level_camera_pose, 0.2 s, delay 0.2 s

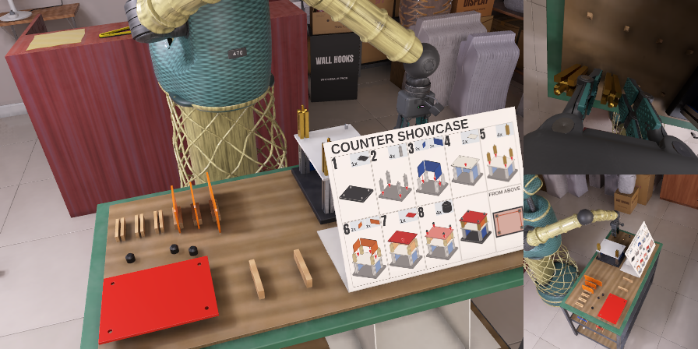R 367 644 1074, -1 100 0, -97 -1 -23, 40. Camera 1491, -4 56 83, 100 8 0
R592661518499600500403499477040

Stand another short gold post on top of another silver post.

R592664519499600500403499477040
